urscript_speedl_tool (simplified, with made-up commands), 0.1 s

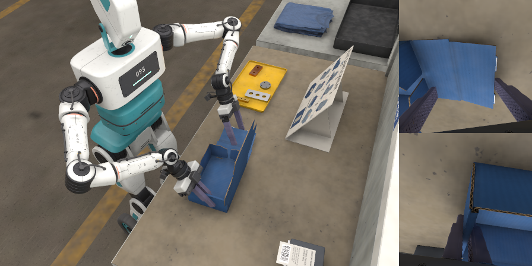R -31 1147 712, 57 78 -25, 39 1 92, 9. L 88 1139 1042, 26 91 -32, 35 22 91, 110. Base. Camera 1187, -5 73 68, 100 7 0

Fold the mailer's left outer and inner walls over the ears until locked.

right: speedl(in_tool([0.000, 0.000, 0.000, 0.00, 0.00, 0.00]), a=5)
right: rq_move(255)
left: speedl(in_tool([-0.019, -0.023, -0.055, 0.20, 0.10, -0.08]), a=5)
left: rq_move(36)
set_base([0.000, 0.000, 0.00])
